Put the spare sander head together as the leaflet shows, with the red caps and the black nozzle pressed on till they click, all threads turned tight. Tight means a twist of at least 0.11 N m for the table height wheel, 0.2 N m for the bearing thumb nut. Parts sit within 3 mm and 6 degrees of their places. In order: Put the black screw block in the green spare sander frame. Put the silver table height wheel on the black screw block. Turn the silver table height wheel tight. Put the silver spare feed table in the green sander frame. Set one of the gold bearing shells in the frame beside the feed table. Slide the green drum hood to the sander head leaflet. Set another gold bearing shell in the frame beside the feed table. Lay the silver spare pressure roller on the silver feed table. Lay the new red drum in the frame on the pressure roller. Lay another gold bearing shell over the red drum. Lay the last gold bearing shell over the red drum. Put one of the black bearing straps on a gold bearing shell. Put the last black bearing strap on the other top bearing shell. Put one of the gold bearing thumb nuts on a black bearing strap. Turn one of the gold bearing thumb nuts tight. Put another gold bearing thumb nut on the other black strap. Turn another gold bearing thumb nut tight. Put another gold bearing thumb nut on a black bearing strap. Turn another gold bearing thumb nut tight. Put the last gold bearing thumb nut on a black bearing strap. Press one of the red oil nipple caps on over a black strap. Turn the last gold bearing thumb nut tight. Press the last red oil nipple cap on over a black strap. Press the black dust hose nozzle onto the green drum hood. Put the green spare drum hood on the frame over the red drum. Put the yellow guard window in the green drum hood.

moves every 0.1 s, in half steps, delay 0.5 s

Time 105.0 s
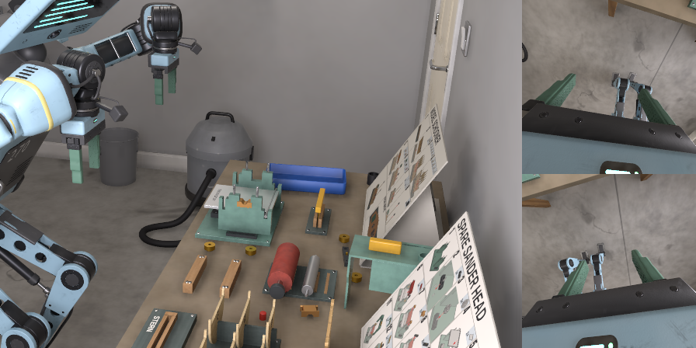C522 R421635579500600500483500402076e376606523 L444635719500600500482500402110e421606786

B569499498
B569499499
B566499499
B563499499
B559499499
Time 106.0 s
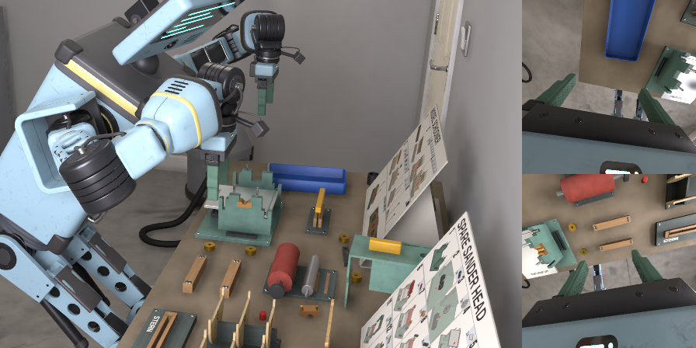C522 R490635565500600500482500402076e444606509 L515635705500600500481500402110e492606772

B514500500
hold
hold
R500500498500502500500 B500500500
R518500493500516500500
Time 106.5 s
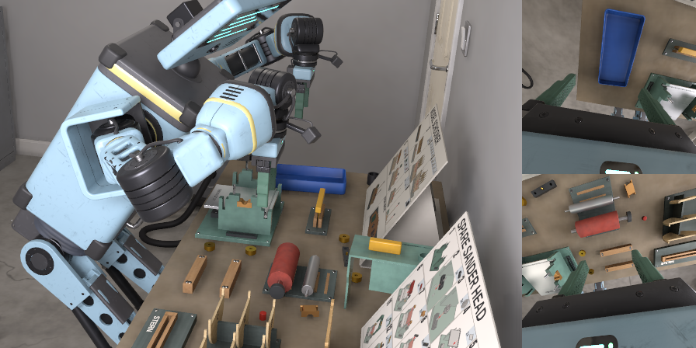C522 R510635560499600500481500402076e464606505 L535635700500600500481500402110e512606768

R539502487500532500500
R557504480500548500500
R566504473500558500500
R572504471500564498500
R574504470500566498500
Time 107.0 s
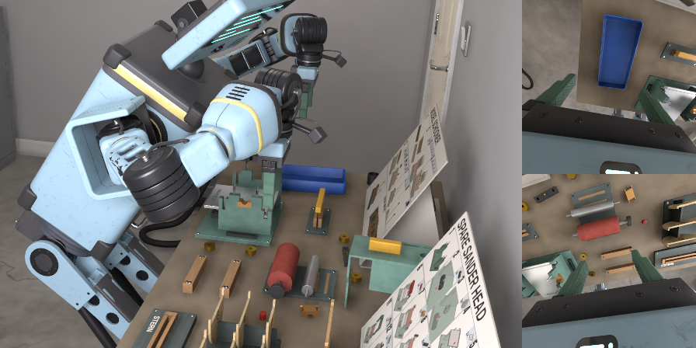C522 R513635560500600500477500403076e466606505 L536635700500600500481500402110e513606768

R574504472500564498500e531490518
R574506472500564498500e529488518
R574506470500564498500
R574508470498564498500
R574510470498566498500
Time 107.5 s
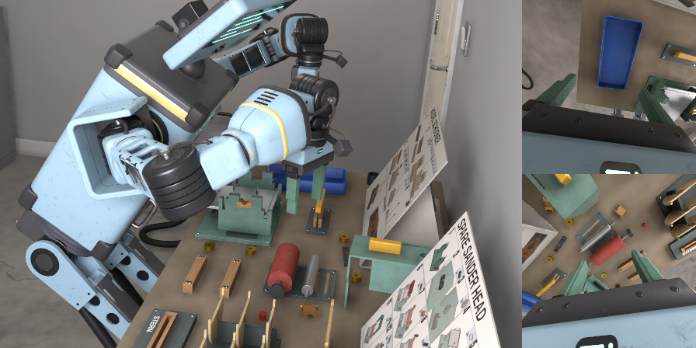C522 R533636552499600500426500433076e473606508 L536635700500600500481500402110e513606768

R572510473500564498500
R564514475500558498500
R555516478498550498500
R541516483498540498500
R527514490500528498500e515496513
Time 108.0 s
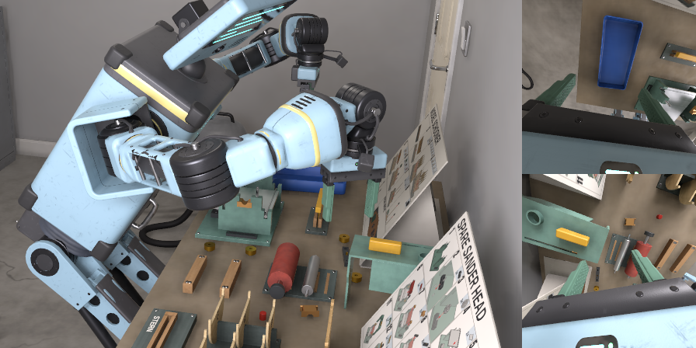C522 R553638544499600500401499488076e484605515 L536635700500600500481500402110e513606768

R514508495500514498500
R504502498
hold
hold
R500518506
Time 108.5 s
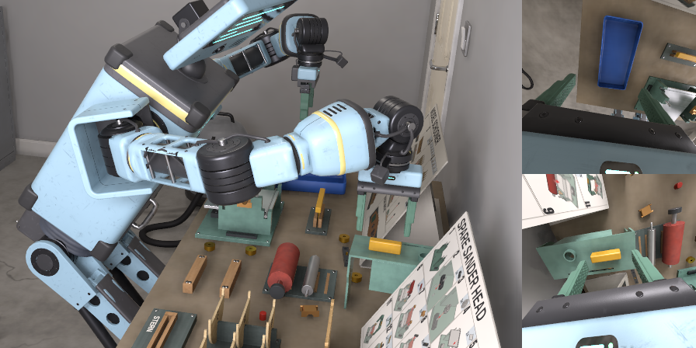C522 R564642540500600500403500525076e492605521 L536635700500600500481500402110e513606768

R501536510502500502500
R502542506
R502536502
R500520500
hold
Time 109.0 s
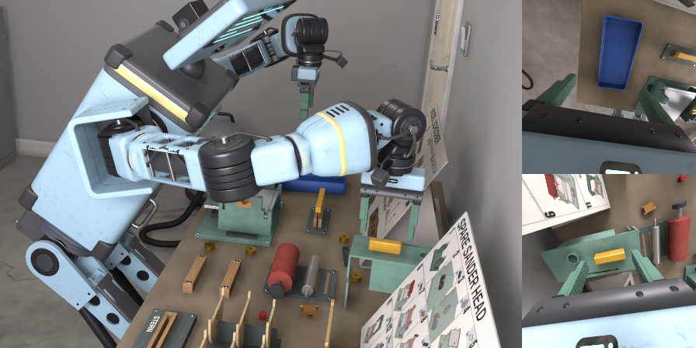C522 R564645541500600500403500526076e492605521 L536635700500600500481500402110e513606768

hold
R500500500500500500472
hold
hold
hold
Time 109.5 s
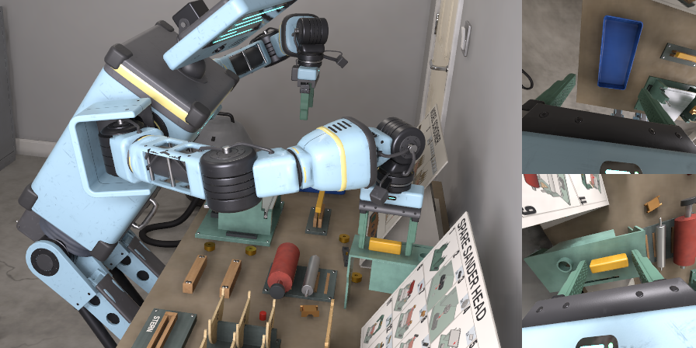C522 R565651541499600501404499526076e492609520 L536635700500600500481500402110e513606768

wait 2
R500492494500498500500
R499484484500496500500
R498484474500492498500
R497488466500490498500
R497496464500492498500
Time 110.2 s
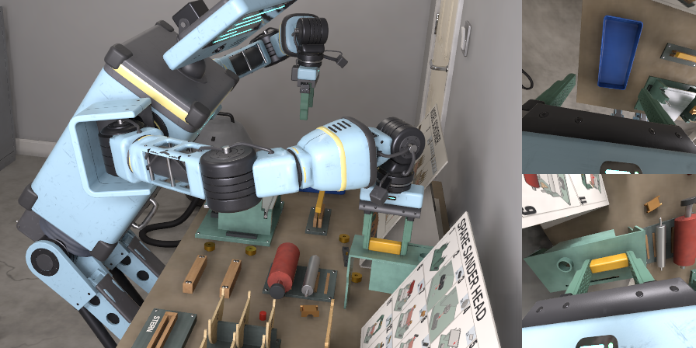C522 R565651541499600501404499526060e492609520 L536635700500600500481500402110e513606768

R498502470500494498500
R499502482
R500498494
hold
hold
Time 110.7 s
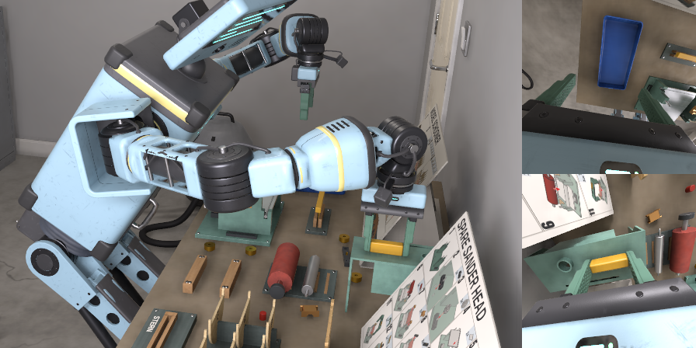C522 R564649534500600501402499520060e490609519 L536635700500600500481500402110e513606768

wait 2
R500500500
R500504500
R500506500
R500506500
R500506500
R500498500
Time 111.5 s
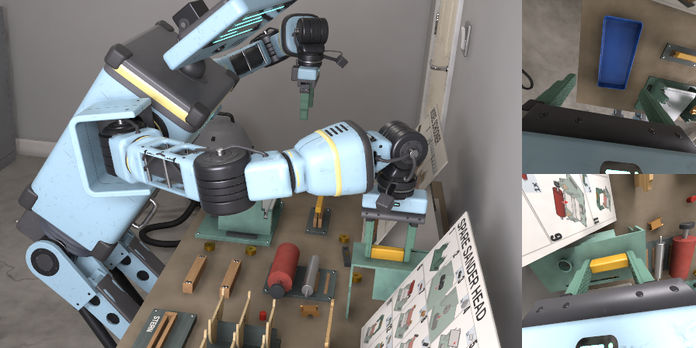C522 R564650532500600501402500518060e489609518 L536635700500600500481500402110e513606768

hold
hold
hold
hold
hold
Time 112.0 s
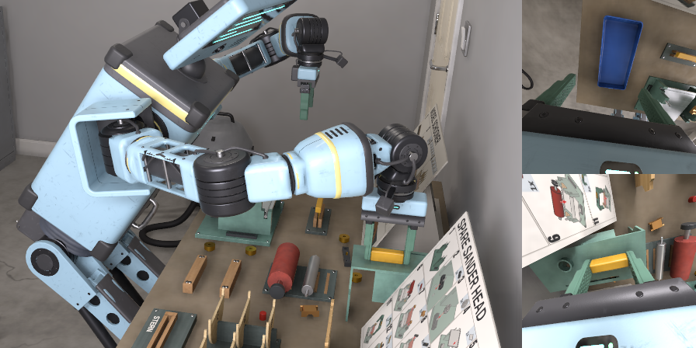C522 R564651532500600501402499518060e489610518 L536635700500600500481500402110e513606768

R500500500500498500514
R500500500500498500511
hold
hold
hold
hold
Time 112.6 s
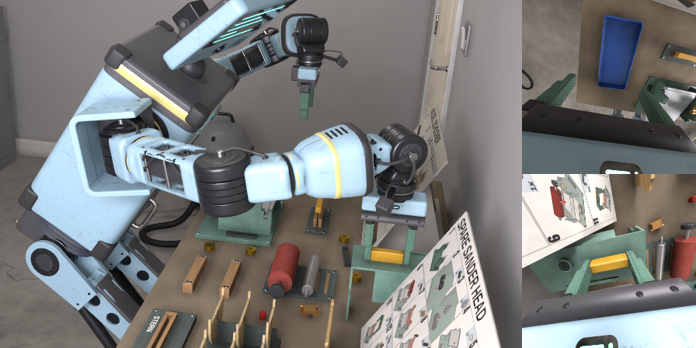C522 R564651531500600501402499518065e489610518 L536635700500600500481500402110e513606768

R500472500
R502448506500496500500
R517454539504476500500
R533482572508454499500
R545508593510438501500
R545528597512434503500e554512558
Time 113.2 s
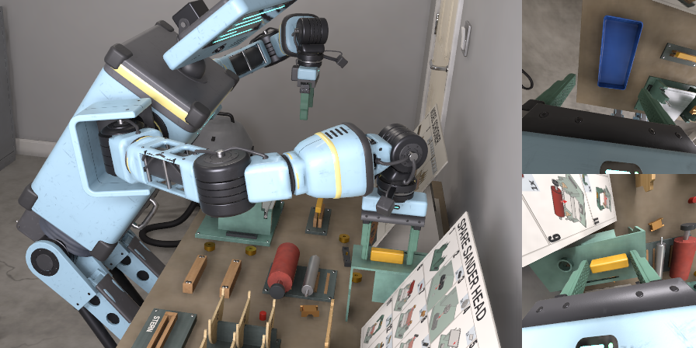C522 R564649531500600501402499518071e490609518 L536635700500600500481500402110e513606768

R539546587512438503500e550514554
R531552570510444503466
R520550547508456503500
R510540523506470502500
R503524508502484500500
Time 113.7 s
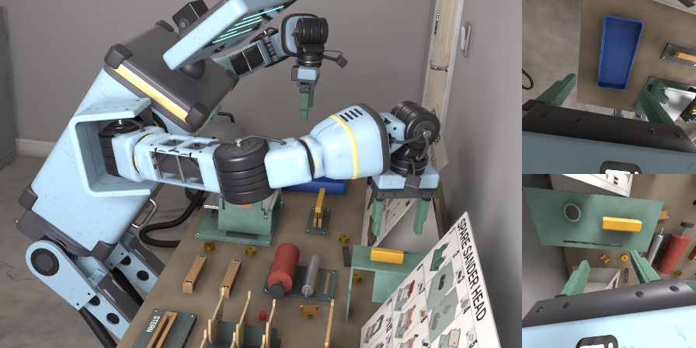C522 R572645550497600508403499475071e501608530 L536635700500600500481500402110e513606768

R500508502
hold
hold
hold
hold
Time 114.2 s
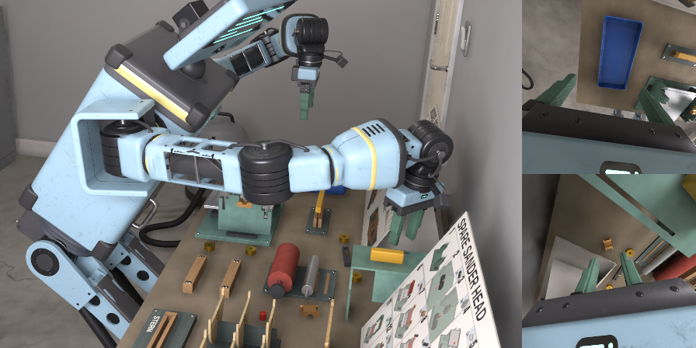C522 R577657561491599512419500442037e507613538 L536635700500600500481500402110e513606768

R496526506
R495552510
R495570512502500502500
R495570514
R495560514
R495542508
R496522504
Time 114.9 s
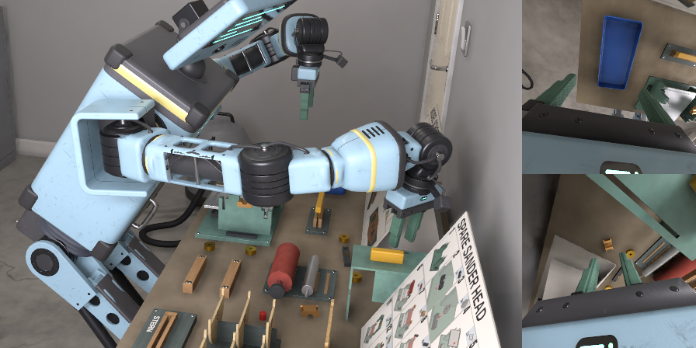C522 R576661562491599512419500442037e507616537 L536635700500600500481500402110e513606768

hold
hold
hold
R500514502500502500500
R500526502e502506502
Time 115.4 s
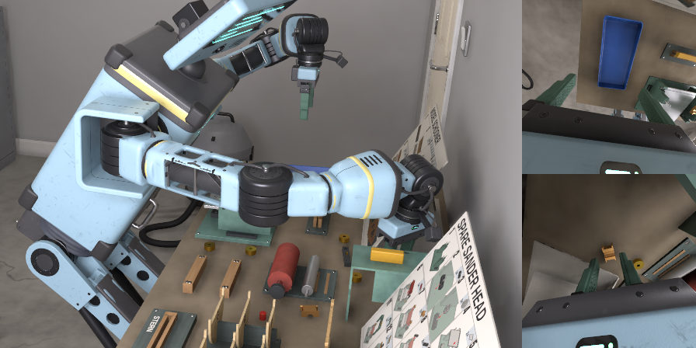C522 R575676565490599513418500442037e507624536 L536635700500600500481500402110e513606768

R498530502e500506500
R498522502
R498514502
hold
R500502500
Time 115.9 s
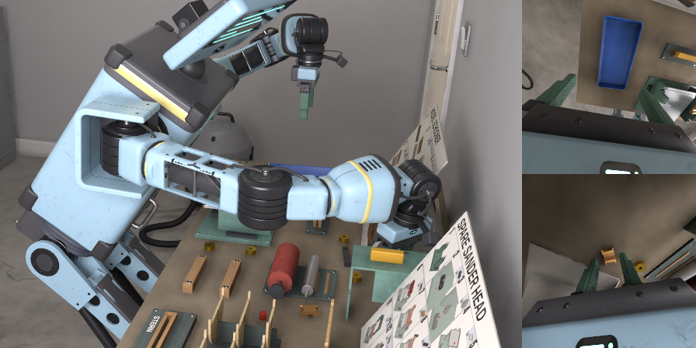C522 R575679566490599513418500443037e507625536 L536635700500600500481500402110e513606768

hold
hold
hold
R500500500500500500492
hold
hold
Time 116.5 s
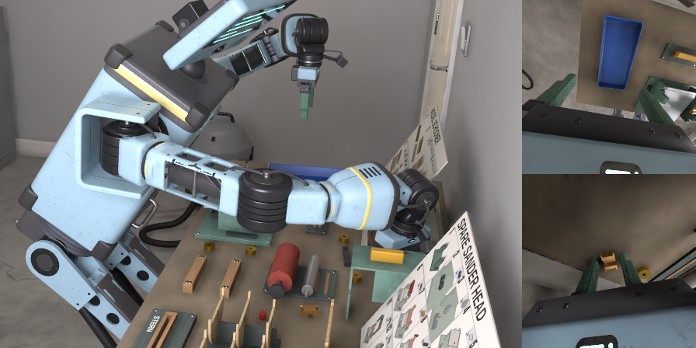C522 R575682566491599513418500443037e507626536 L536635700500600500481500402110e513606768

R500500500500500500492
hold
R500500500500500500492
hold
hold
hold
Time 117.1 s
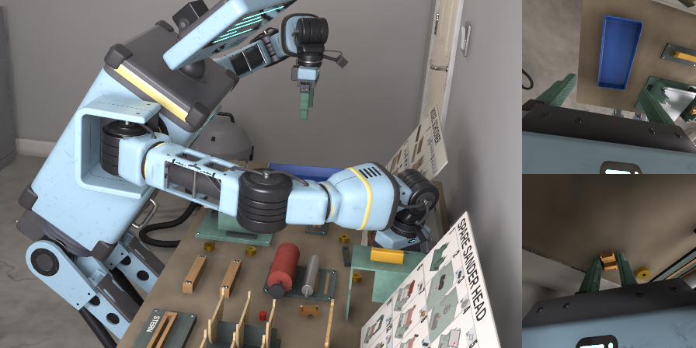C522 R575682566491599513418500443021e507626536 L536635700500600500481500402110e513606768

hold
R496466496500498500500
R489430489500496500500
R478400478500492500500
R464390469500488500500
R449386468500486500500e467444460
R434392473500486502500e459446457
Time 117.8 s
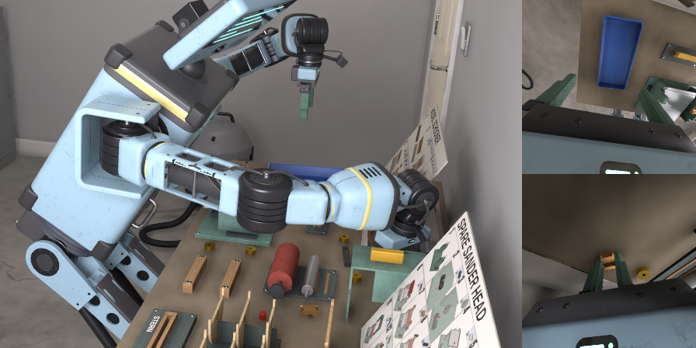C522 R575680566490599513418500442021e506625536 L536635700500600500481500402110e513606768

R420400478500486502500e448456454 Le500500500
R408412483500486502500e438456450
R399422487500486502500e426442451
R389432490500486502500e422450454
R381442497500488502500e424478455
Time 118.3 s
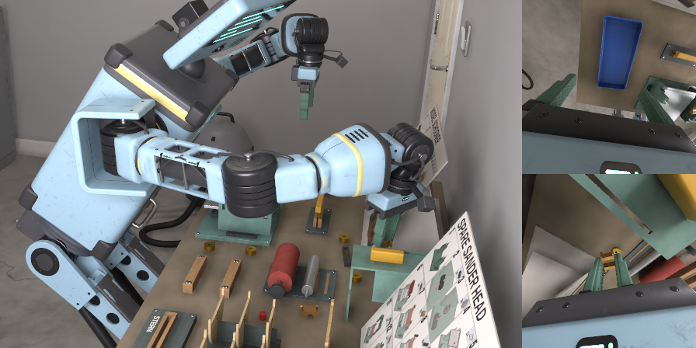C522 R561648558490599512426500433021e498612526 L536635700500600500481500402110e513606768

R378454503500488502500e425490459
R376462507502486502500
R373466515502486504500
R373474523500486504500
R378480535500486502500
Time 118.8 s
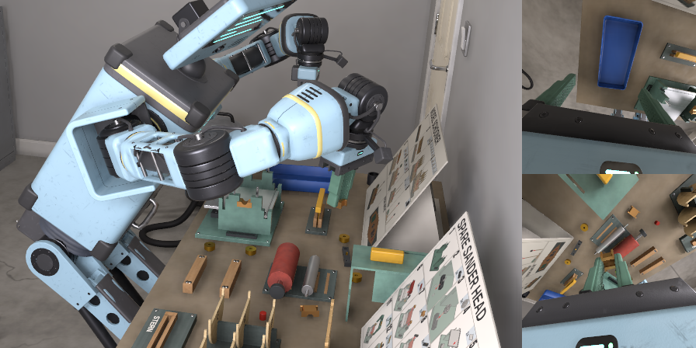C522 R535631555489599510434500425021e478601512 L536635700500600500481500402110e513606768

R390488556500486502500
R407496577502486502500
R443510598502486502500
R481520616502486502500e575456543
R513528623502486502500e601454561
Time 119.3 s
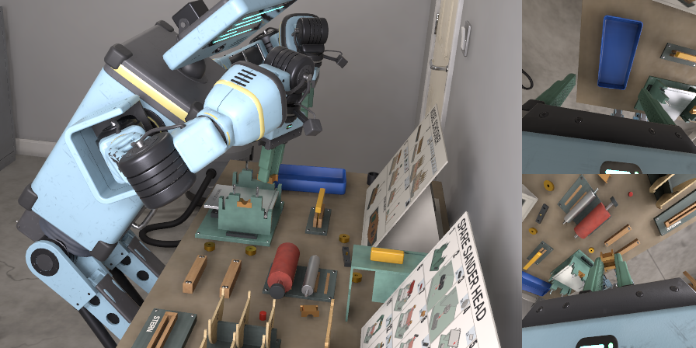C522 R502623560488599508444500417021e460601504 L536635700500600500481500402110e513606768

R531532624502486502500e612462576
R541536621502486502500e613474588
R545540619502486500500e605484594
R545542619502486500500e596492601
R541546619502486500500
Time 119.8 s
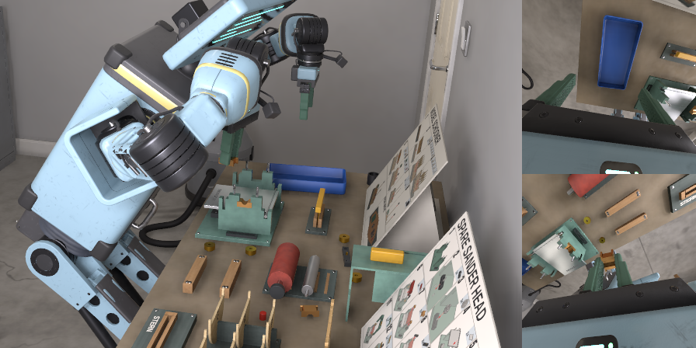C522 R490626586486599506456500410021e473592513 L536635700500600500481500402110e513606768

R533550620502486500500
R525554620502486500500
R516546601502490498500
R506524556
R501508516502498500500
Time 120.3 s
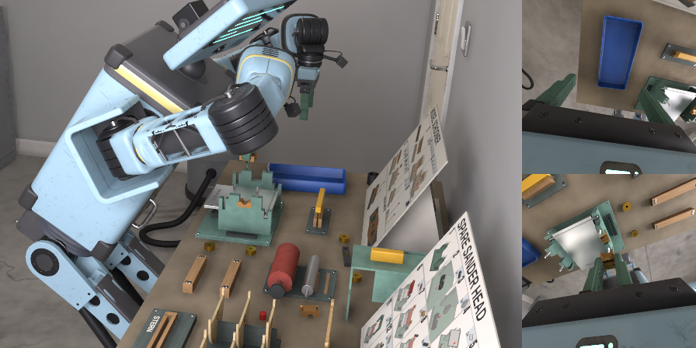C522 R501636618484599504468499405021e500587539 L536635700500600500481500402110e513606768

hold
hold
hold
hold
hold
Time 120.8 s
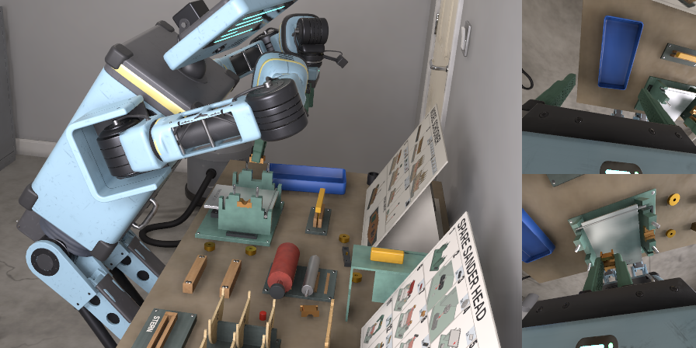C522 R504645638485599503476500403021e511590559 L536635700500600500481500402110e513606768

B496501500
B486505499
B472511499
R492498505500500498500 B459517499
B450520498
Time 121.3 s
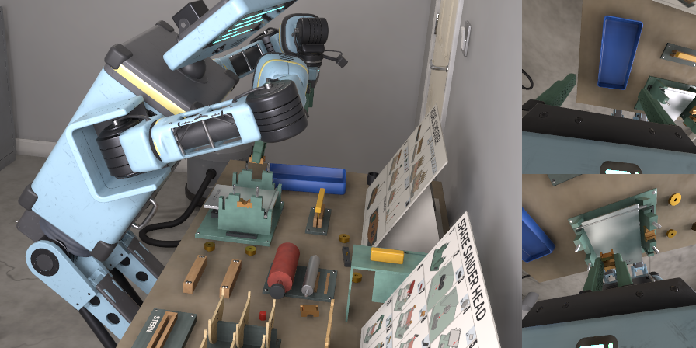C522 R504645638484599504476500403021e511591559 L536635700500600500481500402110e513606768

B448520498
B452519498
B461515498
B473511499
B487505500
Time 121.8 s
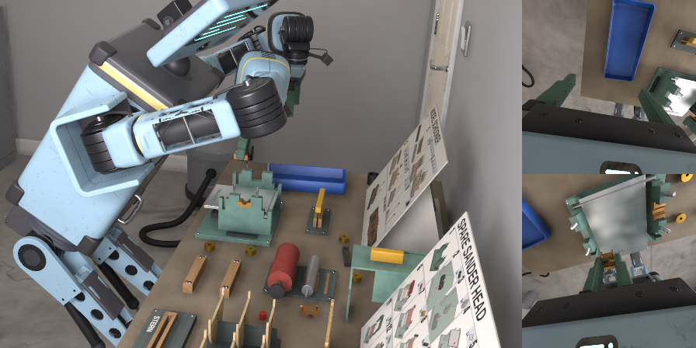C522 R486645649485599504475500403021e496591568 L518635711500600500481500402110e499606777

hold
hold
hold
hold
R498498502
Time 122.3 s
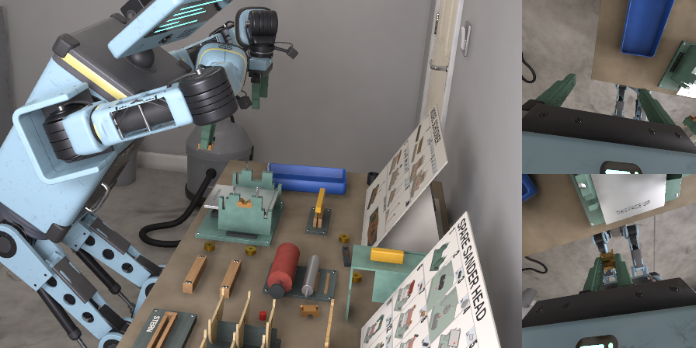C522 R471645658485599504475500403021e478590578 L504635720500600500480500402110e482606787

hold
hold
R532486496500498500500
R565472489500496500500
R597472485500496500500
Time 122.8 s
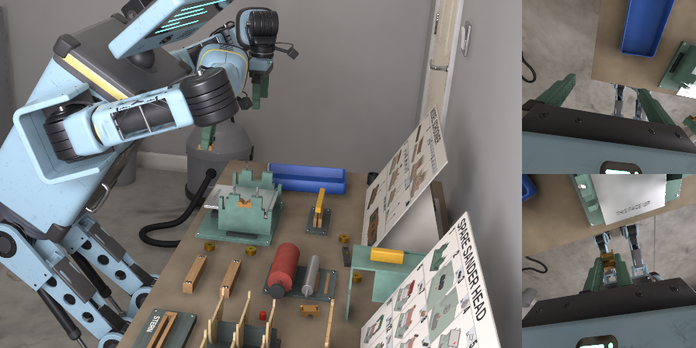C522 R472645657485599504475500403021e479591578 L505635719500600500480500402110e483606787

R615482481500496498500
R611512482500494498500e511518513
R591542485500494498500
R558558492500496498500
R526558498500496498500
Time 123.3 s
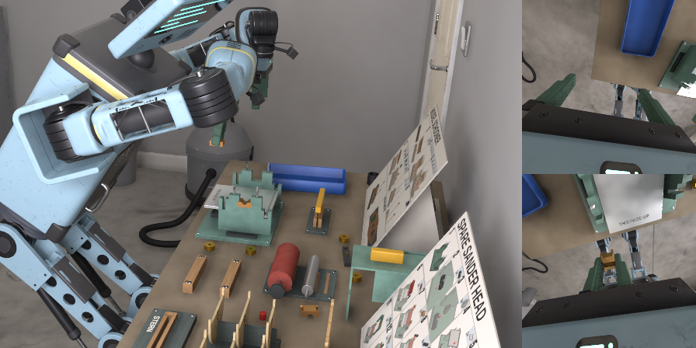C522 R485641655484599504477500403021e479592577 L505635719500600500480500402110e483606787

R508546499
R500530500
R498514500
R500504500
hold
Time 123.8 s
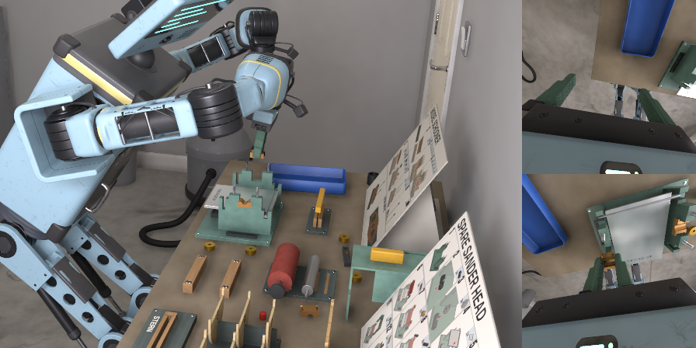C522 R505652652485599503482501402021e482600580 L505635719500600500480500402110e483606787

hold
hold
R498504502
R496508504
R496512504498500502500
R498512502
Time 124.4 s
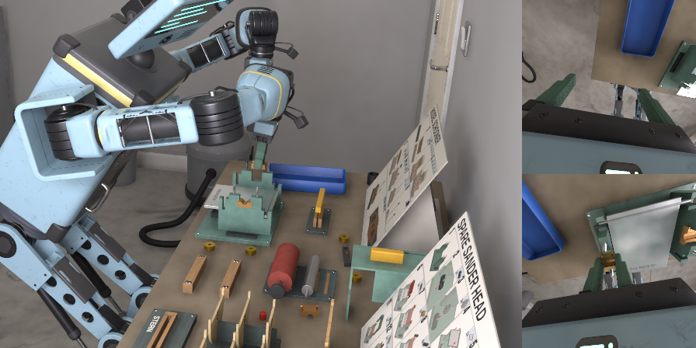C522 R505655652485599503482501402021e483602579 L505635719500600500480500402110e483606787

R500510500
R500510500
R500512500
R500512500
R500510500
R500510500
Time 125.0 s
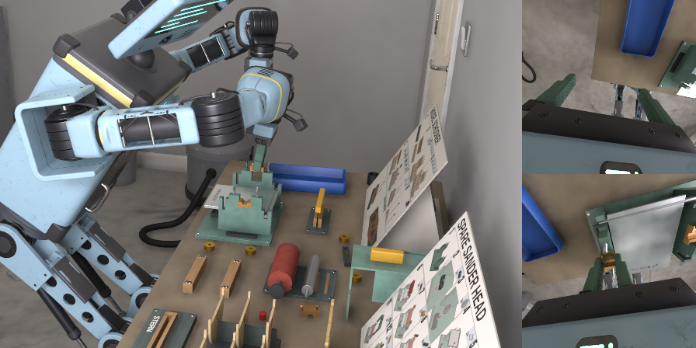C522 R505657653484599503481500402021e483603580 L505635719500600500480500402110e483606787

R500510500
R500512500
R500512500
R500512500
R500510500e500500500
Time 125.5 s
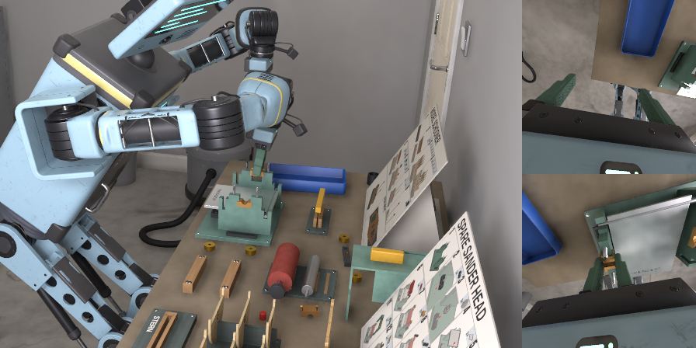C522 R505660653484599503481500402021e483605580 L505635719500600500480500402110e483606787

R500508500e500500500
R500504500e500500500
hold
hold
R500500500
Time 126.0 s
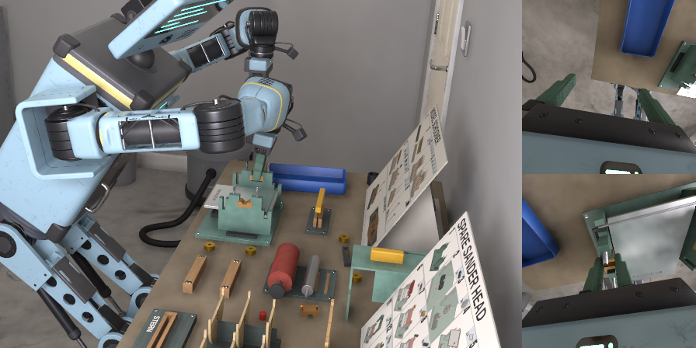C522 R505664652484599503481500402021e484606580 L505635719500600500480500402110e483606787

hold
hold
hold
R500500500500500500514
R500500500500500500505
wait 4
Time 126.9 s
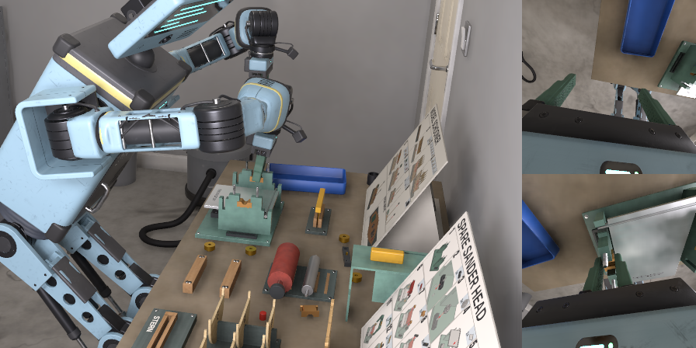C522 R505664652484599503481500402026e484606580 L505635719500600500480500402110e483606787

R504476500
R510450497
R512434495500502500500
R515434485500508500505
R522452448500526498500
R531476407498548494500e468482426
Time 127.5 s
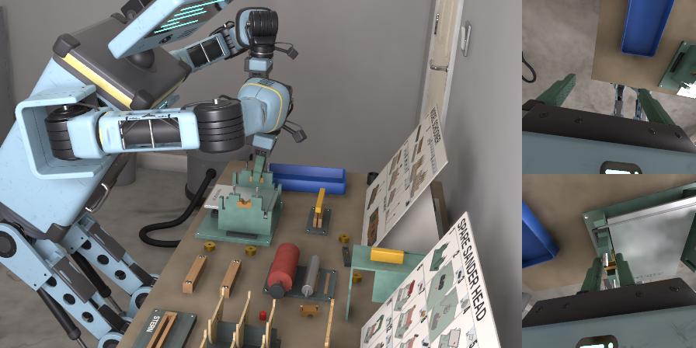C522 R505662652484599503481500402026e484605580 L505635719500600500480500402110e483606787

R536498385498556494500e462486417
R536508385498556494500
R536516385498558496500
R536520385496558496500
R536522385496556496500
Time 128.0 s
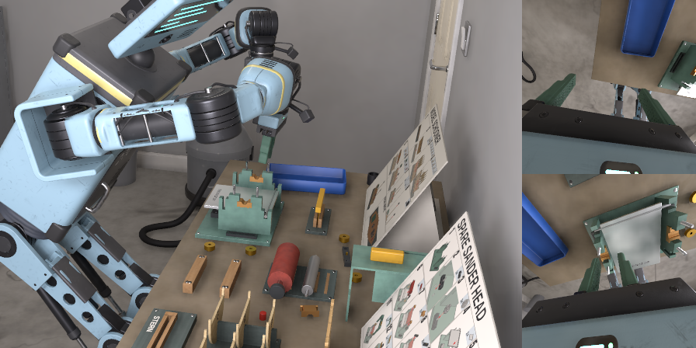C522 R511648641487599505462500407031e479599572 L505635719500600500480500402110e483606787

R536524385494556496500e462506451
R536528385494558496500
R534530387494558496500
R534534387494558498500
R534538389494556498500e484516479
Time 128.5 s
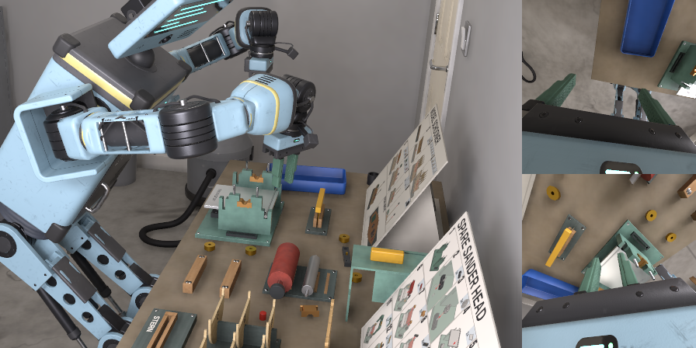C522 R521652610495600507420500440031e468601552 L505635719500600500480500402110e483606787

R531542399494550498500e491514487
R526542414494546498500
R516542443496536500500
R509536465496524500500
R505520484498512498500
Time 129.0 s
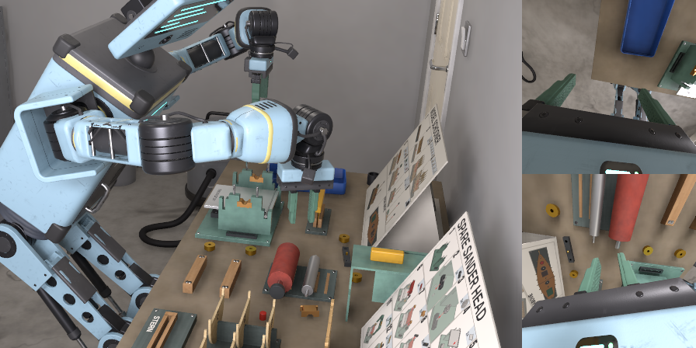C522 R530661579499600503400500491031e461605543 L505635719500600500480500402110e483606787

R502506496
R500500500500500500500
hold
hold
R496518498502500500500
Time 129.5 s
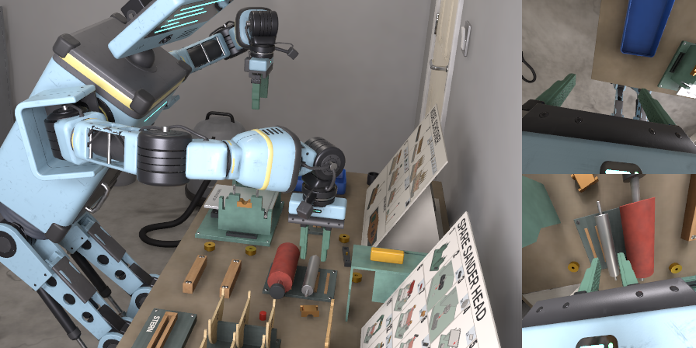C522 R534671564500600500402500520031e461609541 L505635719500600500480500402110e483606787

R494538496
R496546496502500500500
R500538500
R500522502
hold
